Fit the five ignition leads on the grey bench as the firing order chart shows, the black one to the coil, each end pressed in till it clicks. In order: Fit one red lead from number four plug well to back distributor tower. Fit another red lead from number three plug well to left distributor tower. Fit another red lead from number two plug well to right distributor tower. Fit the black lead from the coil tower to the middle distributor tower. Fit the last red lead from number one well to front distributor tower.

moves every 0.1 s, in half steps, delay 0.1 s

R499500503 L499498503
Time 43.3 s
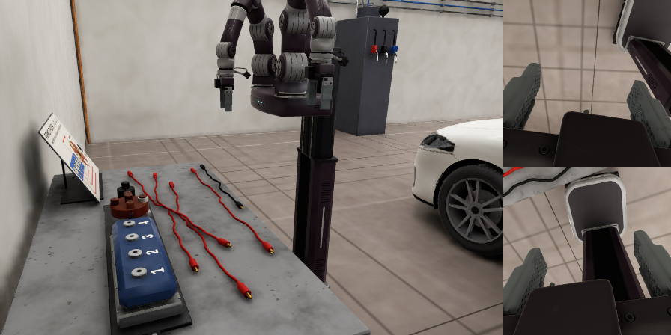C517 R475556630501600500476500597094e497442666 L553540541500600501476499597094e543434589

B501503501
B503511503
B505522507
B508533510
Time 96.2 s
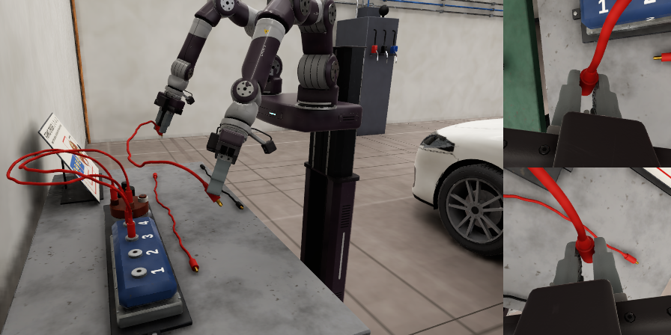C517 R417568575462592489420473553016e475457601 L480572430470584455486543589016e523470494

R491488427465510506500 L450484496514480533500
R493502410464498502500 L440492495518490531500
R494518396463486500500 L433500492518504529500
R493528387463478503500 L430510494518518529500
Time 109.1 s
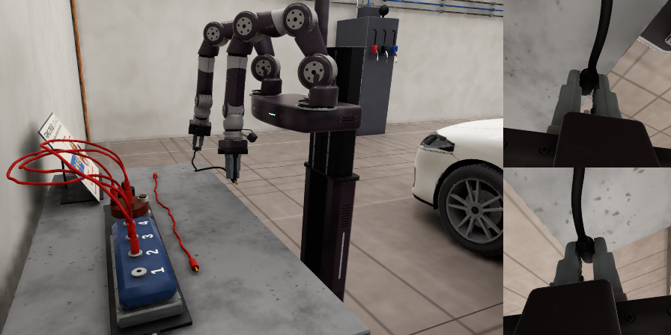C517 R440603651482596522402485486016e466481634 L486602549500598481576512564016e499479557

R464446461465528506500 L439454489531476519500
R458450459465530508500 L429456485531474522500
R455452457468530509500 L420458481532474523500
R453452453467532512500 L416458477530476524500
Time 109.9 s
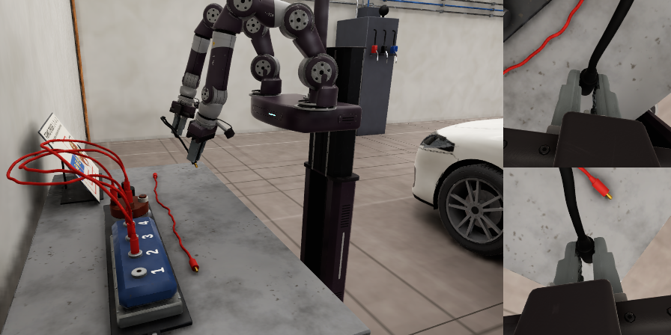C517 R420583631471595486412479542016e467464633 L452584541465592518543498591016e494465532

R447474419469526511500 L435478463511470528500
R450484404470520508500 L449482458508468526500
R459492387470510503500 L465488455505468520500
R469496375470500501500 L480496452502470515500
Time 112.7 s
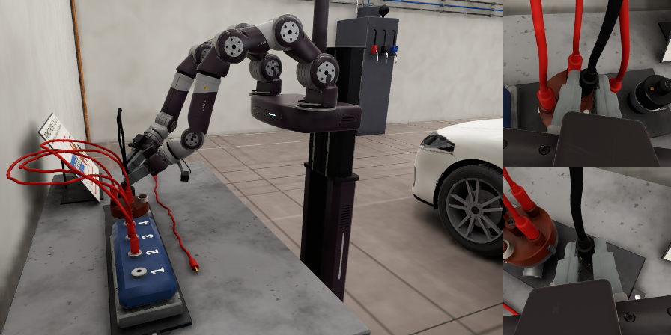C517 R398594534455556431416500555016e458502592 L411591503417555494493499600016e486495514

R500502500 L503502498500500496500
R500506500 L502506496500500496500
R500506500 L501508497
R500506500 L502508499
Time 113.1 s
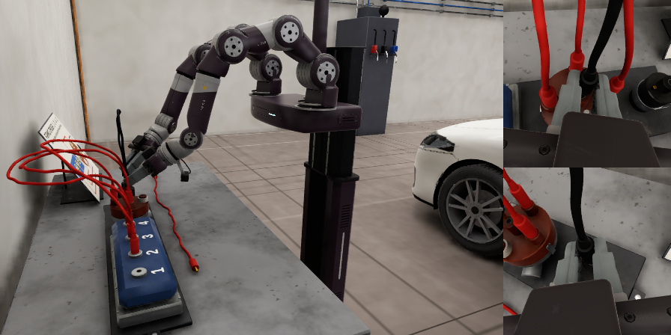C517 R398595534455556431416500555016e457503592 L411593502418557494493500600016e486495514

R503508501 L503508501
R503508501 L504508502
R503508501 L504508502
R503508501 L503510501
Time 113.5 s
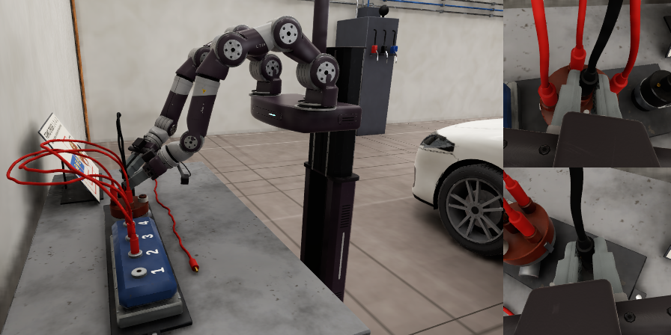C517 R398598534455556431416500555016e457505592 L412595502418558494493500600016e485497514

R503510501 L503510501
R503514501 L503512501
R503516501 L503516501501500497500
R504514502 L503516501502500495500
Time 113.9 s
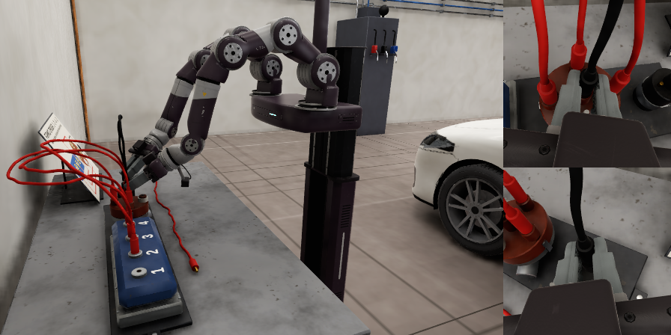C517 R398599534454555431416500555016e457507592 L412597502418557494493500600016e485499513

R504518502502500496500 L505516502
R504522502504500495500 L505520502
R505524504506500494500 L505524502501500493500
R505526504 L505526502
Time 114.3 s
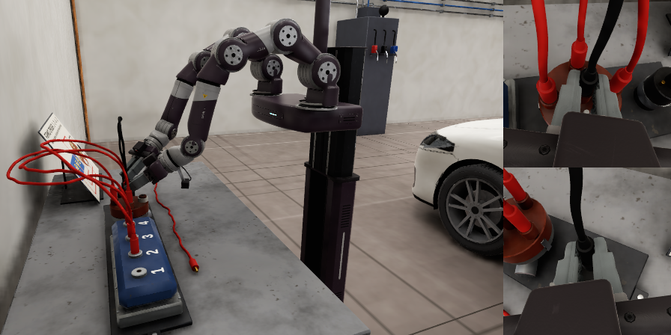C517 R398601534455556430416500555016e456509591 L412598502418557494493500600016e484501513

R500500500500500500500 L500500500500500500500
R501500502503500498500
hold
hold
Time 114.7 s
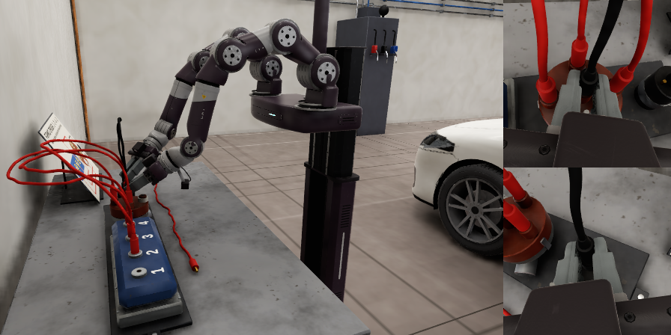C517 R398601534456557431416501554016e456508592 L412598502418557495493500600016e485501513

hold
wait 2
R504500502503500498500 L500498500
R504498502503500498510 L500496500500500500510
R504498502502500499509 L500496500500500500508
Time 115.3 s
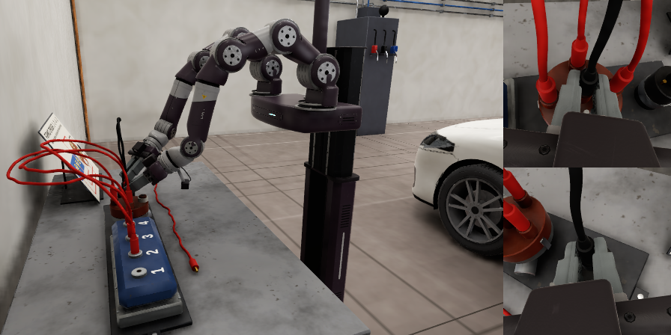C517 R398601534456557431416500554016e456508591 L412598502418557495493500600016e485501513

hold
hold
R504496502 L503496501
R508490509 L513490502
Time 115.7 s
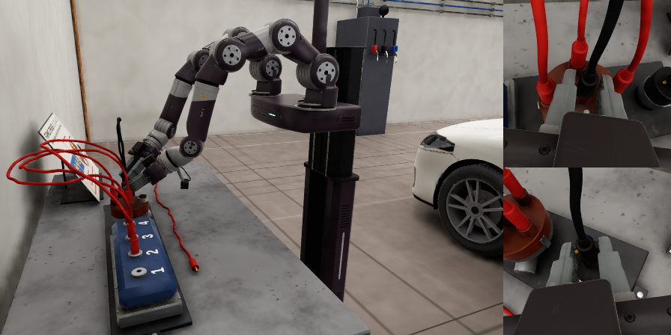C517 R398601534456558432416500554025e456507591 L411598502418557495493500600024e485501513

R515480522503502498500 L526482501498500497500
R522470543508504498500 L547474498499502489500
R525460564513504495500 L562472492498504485503
R518458584521506493500 L573478482494510478500
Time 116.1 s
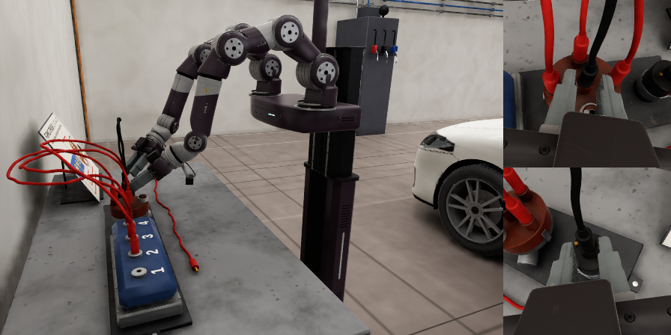C517 R401597539455561434417500556025e458501594 L417595502420560495494500600024e487494513

R508464595527508494503 L573486470489516472500
R500474597532508496500 L567496460484520468500
R493482593536506498500 L558502451479524466500
R489490591537500500500 L553504447475526468500
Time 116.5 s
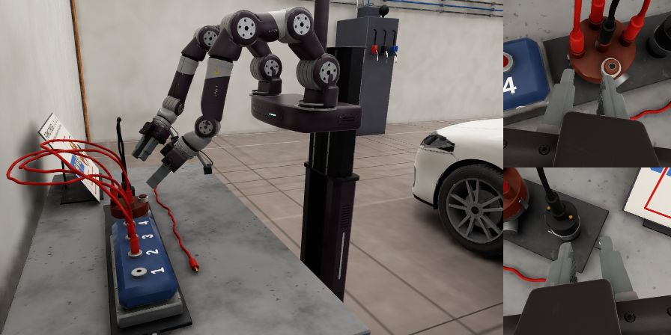C517 R403589559455573449420492559028e461485601 L432591496433574497505508600027e493483508

R490496593538498502503 L551504444473526469504
R491502594539496501500 L549504440473526469500
R495508597542492497500 L550504435472526470500
R497516600545490495500 L550506430472524470500
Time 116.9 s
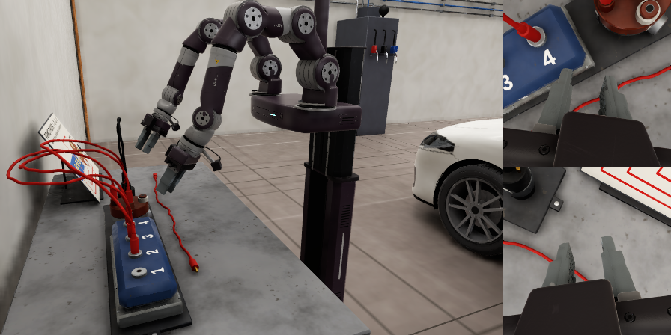C517 R400588579455584470419475553031e462479607 L443592484451587494529522593031e496478502

R495522601547492494500 L546508428470520471500
R495526597546492492500 L544508427468518472500
R498530591548490491500 L541508431468518472500
R501532582547488490500 L539510439467518475500
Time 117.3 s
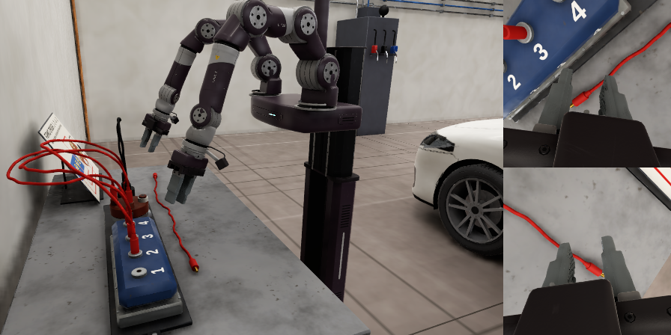C517 R399593600460592496414464536031e459480610 L453594469468593482550533580031e499479498

R499532572544486489500 L531512446467518475500
R500532560543482487500 L527518455470518471500
R502532547541480484500 L523524464473520469500
R501532538539478480500 L518530471478520464500
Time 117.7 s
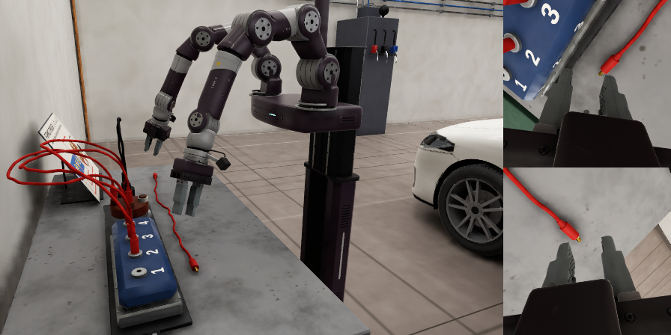C517 R399601616467592522408464513031e454488610 L461598457483592465568537564031e501486499

R502534531536476478500 L517536477481520462500
R503534526533476477500 L518540483485520460500
R504532523533478477500 L515540487486518460500
R503528517529480479500 L513538490487514461500
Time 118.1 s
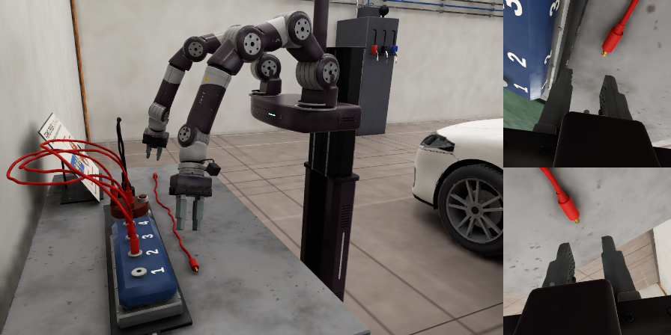C517 R399609623477588542403480488031e448497607 L464606451502589454585522547031e494495498

R504524511524482482500 L510532494490512466500
R502516508517488486500 L508522498493508476500
R502510503511494491500 L506514499497504486500
R504504502505496497500 L504506500498502492500
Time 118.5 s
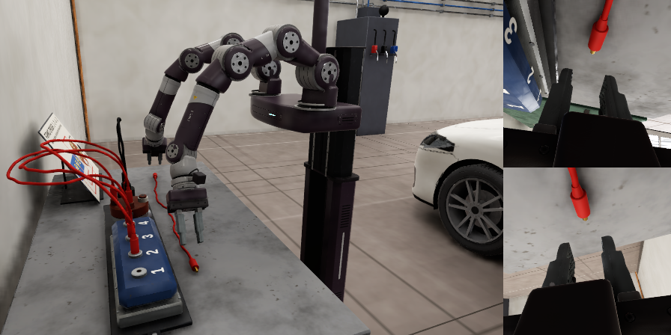C517 R399614626483582554404498474031e445506604 L466613450519583448592503538031e488506499

hold
R503498501
hold
R500500500 L501500502
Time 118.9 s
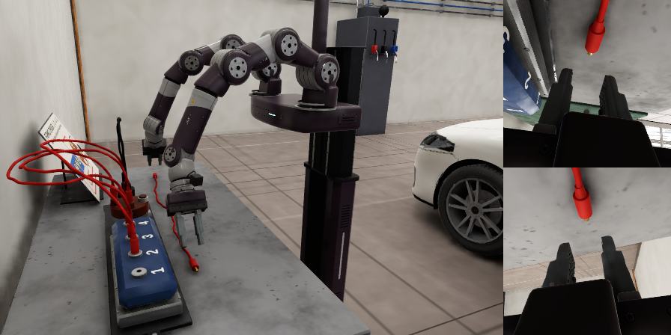C517 R400615626483581556404500472031e445508603 L467614450522582447593500537031e487508499

R500510500 L503510501
R502522499500502500500 L504522502
R501536497 L505534504499500503500
R499544498497502499500 L502542503
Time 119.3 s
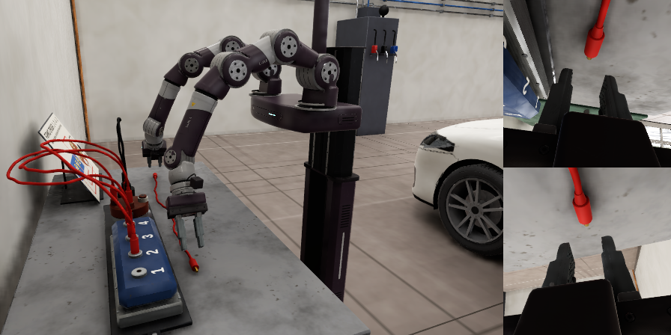C517 R399618626484581556404500473031e444511603 L467617450522582447593499537031e487511499

R499540498 L502540503
R502532499 L502532503
R503522501 L503522501
R503514501 L503514501
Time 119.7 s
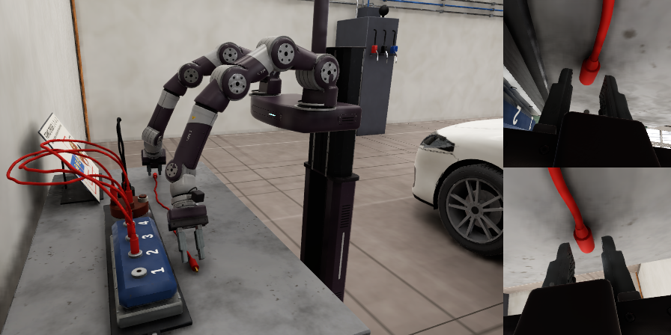C517 R399627626485582556404500474031e444520603 L467626450521582447593500537031e487519499

R501506502 L503506501
hold
hold
R502498499500500500469 L501498502500500500468
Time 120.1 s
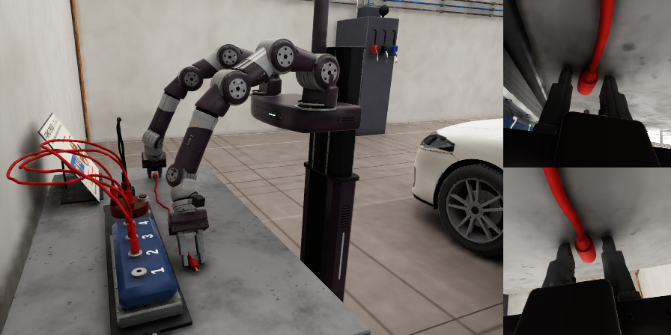C517 R399629626485582556404500473031e444522603 L467628450521582447593501537031e487521499

hold
R503498501
hold
hold
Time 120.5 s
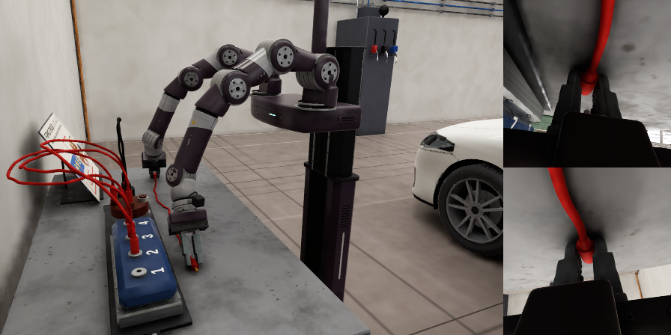C517 R399629626485582556404500473016e444522603 L467628450521582447593501537016e487521499

hold
hold
hold
L504498502
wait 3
R503488498496502500500 L502488503503498501500
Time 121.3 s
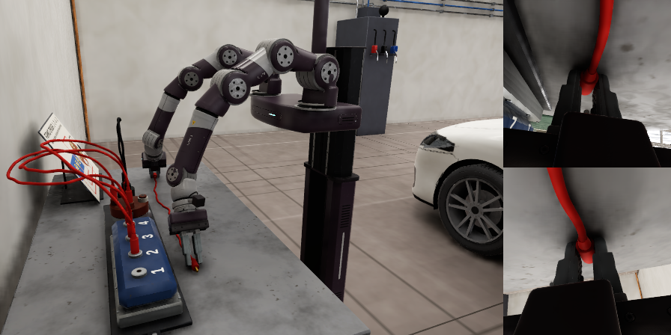C517 R399629626485582556404500473016e444522603 L467628451521582447593501537016e487521499

R504474495489502497500 L501474506508494502500
R508454491480504493500 L499454510515490506500
R514438488471508489500 L499436514522486506500
R515422482464510486500 L501420518528482509500
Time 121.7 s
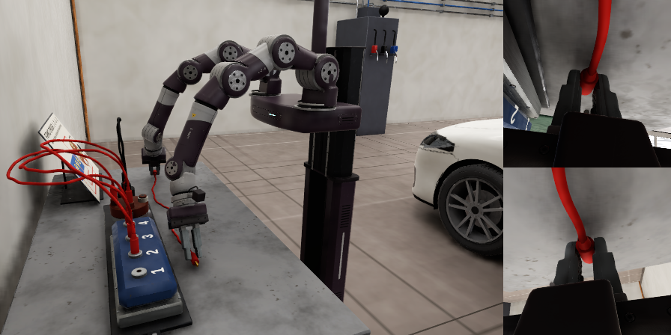C517 R400624624488586549403500475016e443514605 L467623452521585452591501541016e487514498

R517414477460512486500 L499412519531476515500
R519412473459514489500 L499412514532472516500
R521416472462516489500 L500414512530470517500
R523422471466516492500 L500418509530468520500
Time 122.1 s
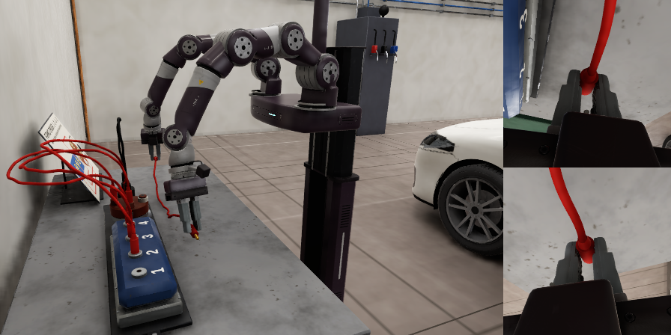C517 R403606619498597523401502483016e443491611 L466605455518595475583499556016e491494493

R523426471467518494500 L499422507528468521500
R524430470469518494500 L499426507524466523500
R524434470470518496500 L499428507523466524500
R526438469471518498500 L498430504521466525500
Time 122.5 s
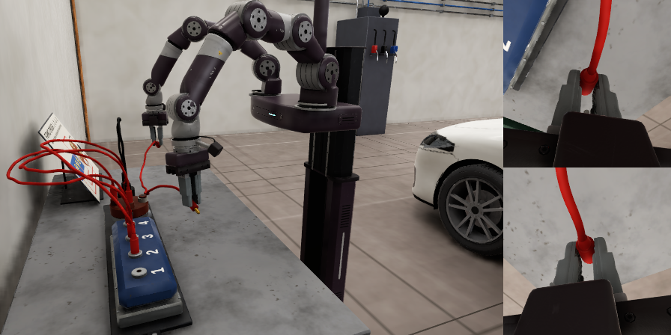C517 R407590612504600500400504495016e448476617 L466588457505600496566499575016e499479490

R524440466474518499500 L498436504519464526500
R522446462475518500500 L499442503518464527500
R524452457473518501500 L497446499513464527500
R522462449472518504500 L495456496511464528500
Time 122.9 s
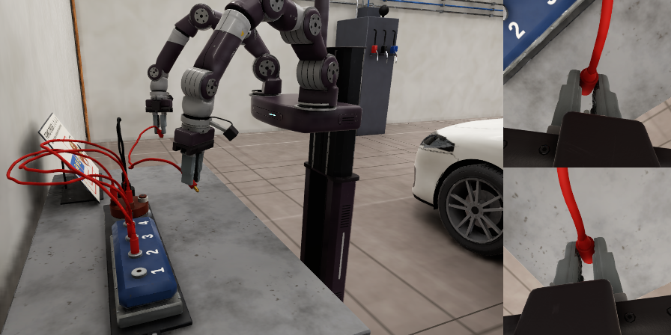C517 R412577605502598480400504509016e455466619 L465574458485599508544499590016e508468489

R520470438471516505500 L494468490511466528500
R519478420471516505500 L494480473510468529500
R521486403473516506500 L492490458507468528500
R521492387474514508500 L490498441504470528500
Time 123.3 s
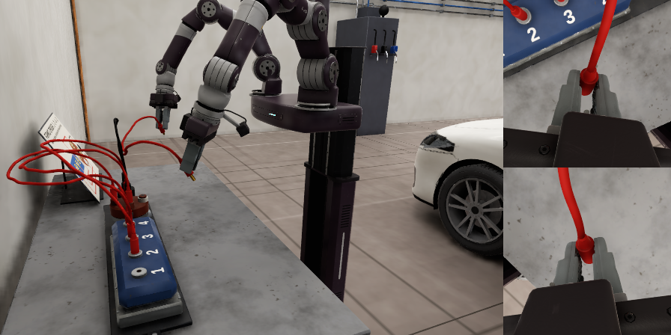C517 R416570591495592461402504521016e461461618 L463567455462592509519498598016e516464488

R521494378474512508500 L487502429503476526500
R519496375475510509500 L486508423502482524500
R518498373475508509500 L482514423499486523500
R513506373475506509500e512536445 L477522428497490523500e502534478
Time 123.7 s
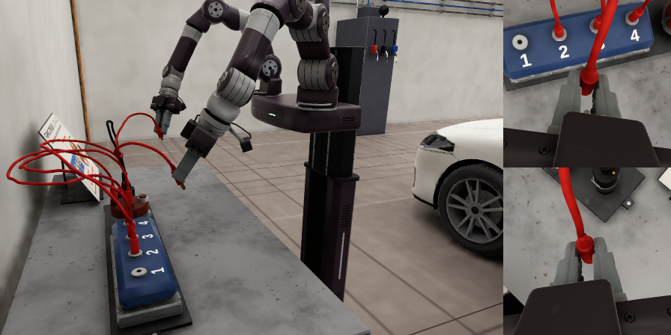C517 R420570565486584447405503530016e466463607 L460568440445583503500497600016e519471481

R510518375476504511500 L476530433497492523500
R504532381476504511500 L474544439498496524500
R499544385476504511500 L474554446495496524500
R495554390478506510500 L472560451494492522500
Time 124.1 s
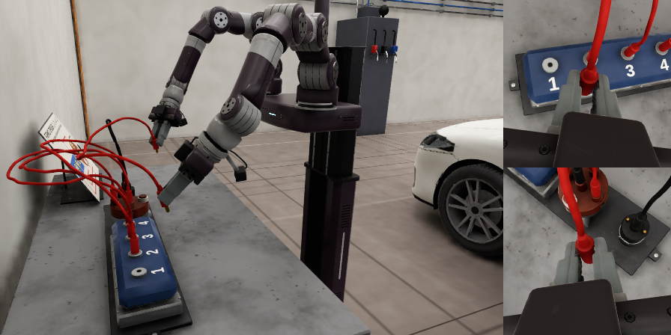C517 R423575537478573435406502534016e469474595 L455576424432573499495497600016e519487471

R494558396478506510500 L471566457494492522500
R493556410481506511500e501596449 L473562465496494521500e497568490
R493550426484506509500 L477554472495494516500
R496536449488504507500 L484540479498496513500
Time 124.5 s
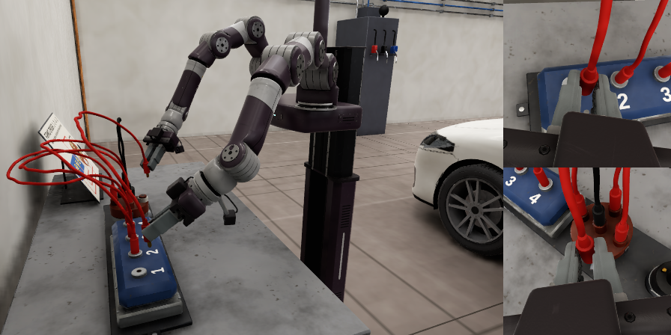C517 R421588514471561427407501537016e469495583 L449590414422562493490499600016e518507465

R499520470491504505500 L491524489498496508500e509578516
R502508487 L497510499498498504500
hold
hold
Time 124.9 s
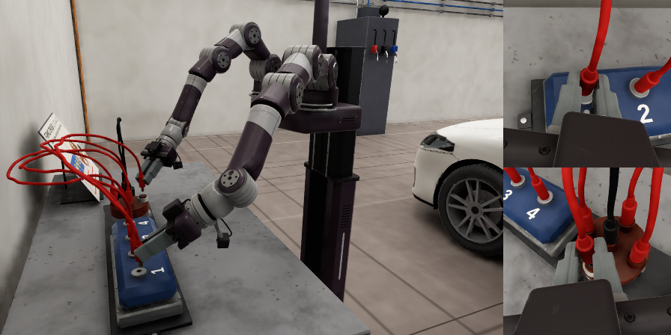C517 R421594506467556424408500540016e470505579 L446597410418557490488500599016e518521466

hold
hold
L502496503
hold
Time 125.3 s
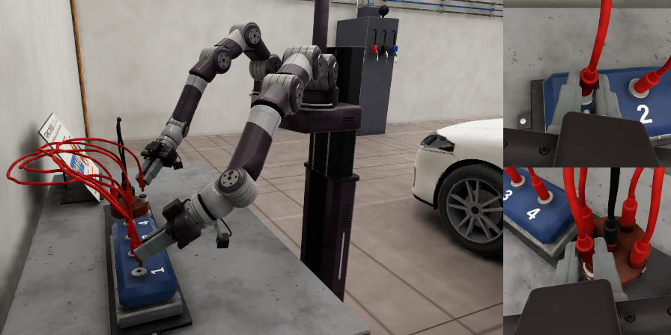C517 R421594506467556424408500540016e470505579 L446597410418557490488500599016e518522466

R500496504
hold
R500498504
hold
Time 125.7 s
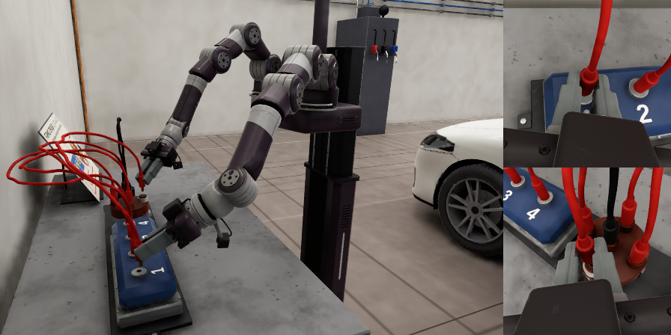C517 R421594506467556424408500540016e470505579 L446597410418557490488500599016e518522466

hold
hold
hold
hold
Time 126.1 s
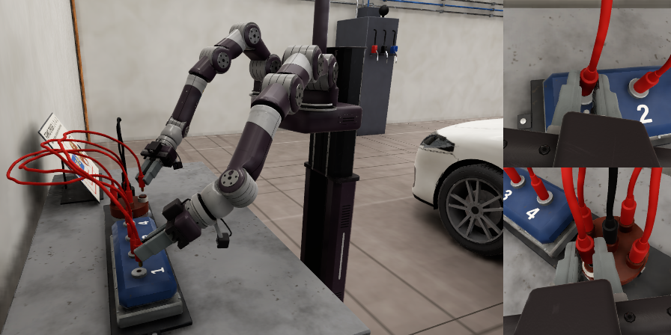C517 R421594506467556424408500540016e470505579 L446597410418557490488500599016e518522466

hold
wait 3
R501500502498500501500 L500498504499500503500
R501502502494500501500 L497502506498500505500
R501506502492500502500 L497504506498500505500
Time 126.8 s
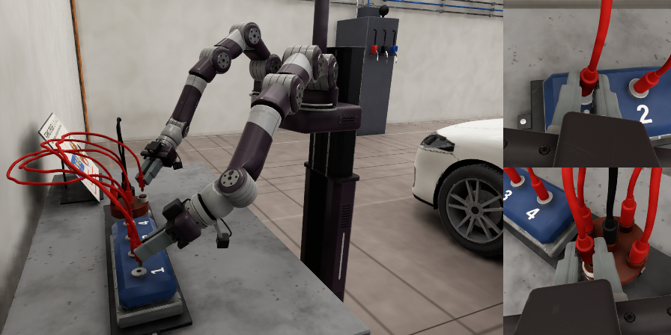C517 R421594506467556424408500540016e470505579 L446597410418556490488500599016e518522466

R501508502 L498506505
R501508502 L500508504
R501508502 L502506503
R502508503 L502508503
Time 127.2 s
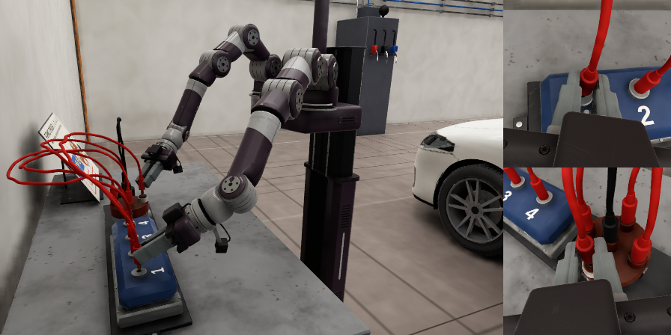C517 R421596506467553422408501540016e469508579 L445599411417554490488500599016e518525466

R502508503 L502508503
R502508503 L501506502
R501510502 L502510503
R501514502 L502512503
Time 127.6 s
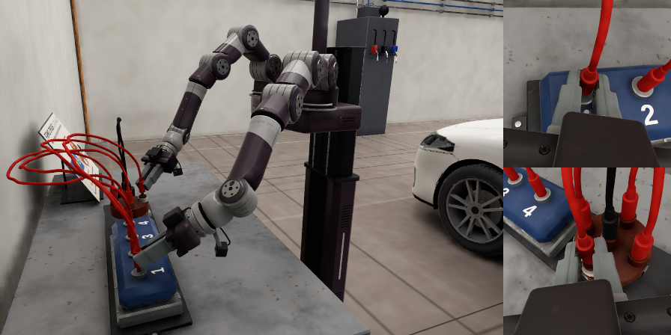C517 R421598506466552422408501540016e469510579 L445601411416554490488500599016e519528467

R502516503 L502516503
R502514503502500499500 L503514505501500497500
R503518505505500497500 L503516505502498495500
R503522505 L503520505
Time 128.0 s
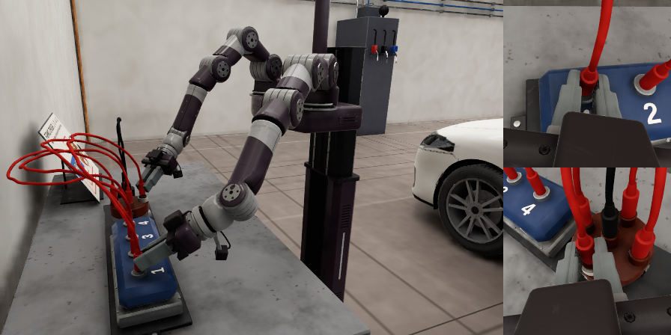C517 R421600506466551421408500539016e469512579 L445602411416553490488500599016e519531467

R504526507 L504524507502500495500
R504530507507500496500 L504528507
R503528505509500495500 L504530507502500492500
R499500498500500500500 L500500500500500500500
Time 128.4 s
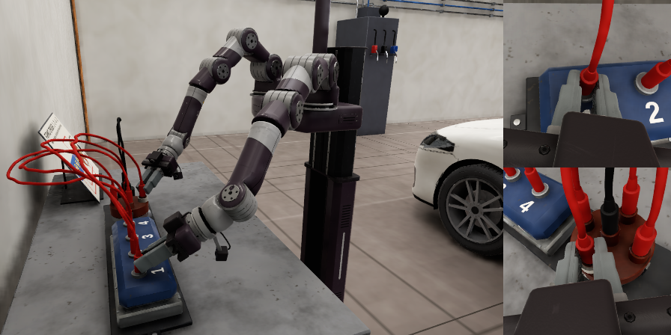C517 R421601506467552421408501539016e469514579 L445604411417554489488501599016e519532467

hold
hold
R500500500 L500500500
hold
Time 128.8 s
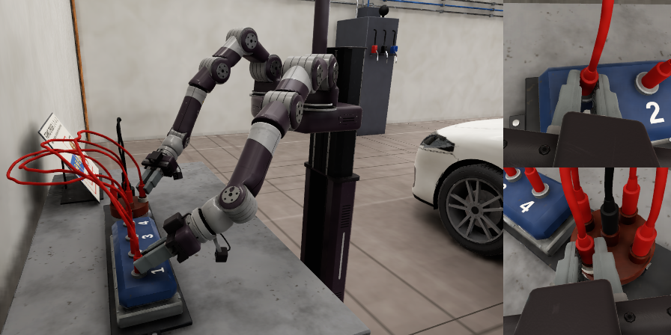C517 R421601506467552421408501539016e469514579 L445604411416554490488500599016e519532467

hold
R500498500 L500498500
R500498500500500500510 L500496500499498498510
R500498500500500500509 L500496500499498498509
L500496500498500501500
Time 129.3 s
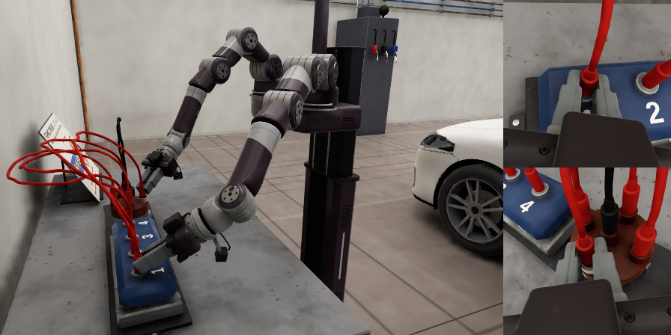C517 R421601506467552421408501539026e469513579 L445604411417554489487500599018e519531467

hold
R503496505 L505494504
R504492511 L510490506
R507488521500500500503 L520486507500500500503
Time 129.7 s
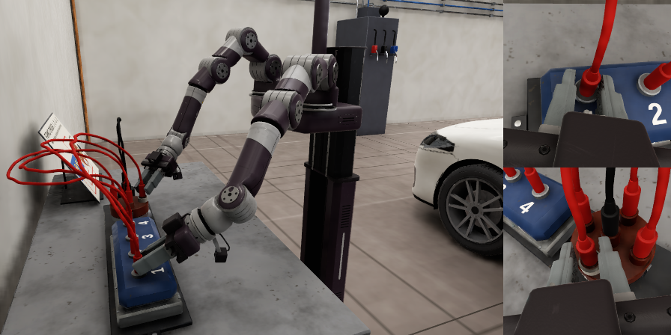C517 R420601505467552421408501539025e469513579 L445604410417554489488501599025e519531467

R514476533 L534474508
R524464546500500500514 L551462508500500500516
R534450556 L565446514
R539438561500500500517e544446553 L573434516500500500517e520456498
